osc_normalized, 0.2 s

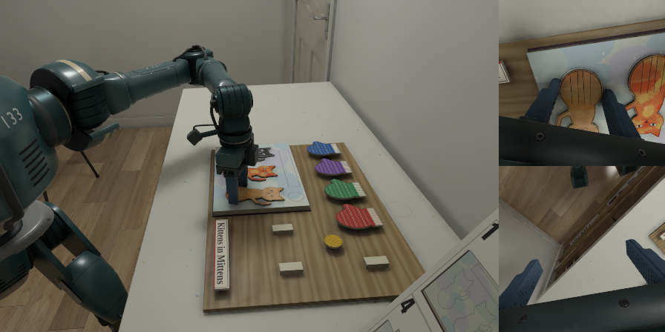R 312 -163 1134, 0 0 -100, 0 100 0, 110. L 350 344 835, 0 1 -100, -23 97 1, 55. Base. Camera 708 -182 1290, -45 72 -53, 86 51 -3

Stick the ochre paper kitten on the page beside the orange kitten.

[0.000, 0.000, 0.000, 0.000, 0.000, 0.000, -1.00, 0.000, 0.000, 0.000, 0.000, 0.000, 0.000, -0.23, 0.000, 0.000, 0.000]
